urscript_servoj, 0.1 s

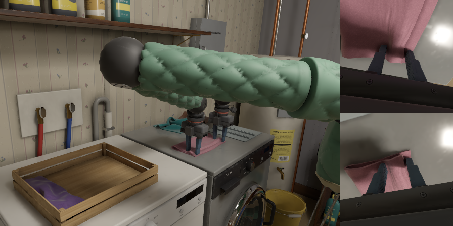R joints 90 41 -105 121 -98 78 -10, 630 -97 19, 0 0 -100, -100 -1 0, 38. L joints 100 41 -116 122 85 -69 -9, 629 118 19, 1 0 -100, -100 -1 -1, 38. Torso joints 653. Base. Camera 35 944 449, 64 -72 -26, -74 -67 4
servoj([1.5759, 0.7157, -1.8250, 2.1046, -1.7072, 1.3544, -0.1726]) # right
rq_move(167) # right
servoj([1.7424, 0.7113, -2.0248, 2.1222, 1.4838, -1.2096, -0.1633]) # left
rq_move(167) # left
set_torso([0.653])
set_base([0.000, 0.000, 0.0000])

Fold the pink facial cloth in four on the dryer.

servoj([1.5878, 0.7207, -1.8143, 2.1107, -1.6893, 1.3663, -0.1759]) # right
servoj([1.7548, 0.7179, -2.0117, 2.1246, 1.5127, -1.2263, -0.1673]) # left
